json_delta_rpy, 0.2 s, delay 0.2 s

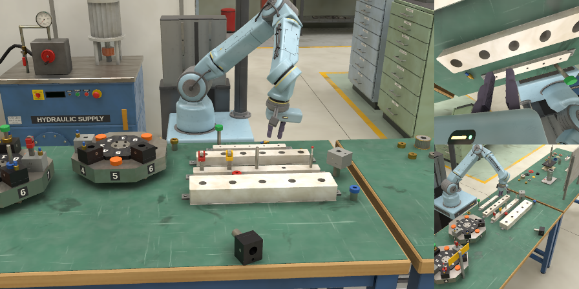R 436 232 91, -12 -13 -98, -2 -99 13, 21. Base. Camera 1800 0 655, -92 4 -40, 5 100 0

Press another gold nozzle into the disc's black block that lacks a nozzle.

{"arm": {"position": {"x": -7.3, "y": 32.0, "z": -5.7}, "rotation": {"roll": 2.6, "pitch": 2.6, "yaw": 3.0}}}
